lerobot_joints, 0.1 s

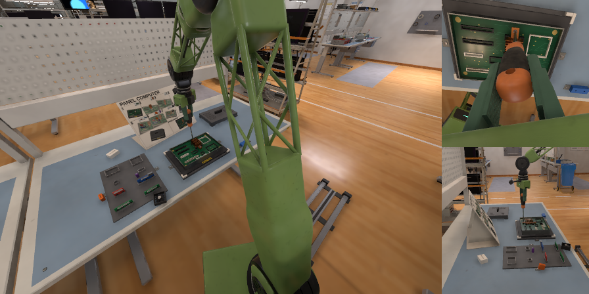R joints -19 24 102 -1 54 148, 739 237 208, 1 -1 -100, 79 -61 1, 31. Torso joints 550. Base. Camera 22 181 618, 74 -12 -66, -16 -99 0
{"j1.pos": -19.5, "j2.pos": 23.8, "j3.pos": 102.4, "j4.pos": -0.8, "j5.pos": 53.7, "j6.pos": 147.5, "grip.pos": 30, "t1.pos": 549.7, "forward.pos": 0.0, "left.pos": 0.0, "turn_left.pos": 0.0}

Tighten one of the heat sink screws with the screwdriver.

{"j1.pos": -19.3, "j2.pos": 24.1, "j3.pos": 102.5, "j4.pos": 0.0, "j5.pos": 53.5, "j6.pos": 161.0, "grip.pos": 21, "t1.pos": 549.2, "forward.pos": 0.0, "left.pos": -0.1, "turn_left.pos": 0.0}
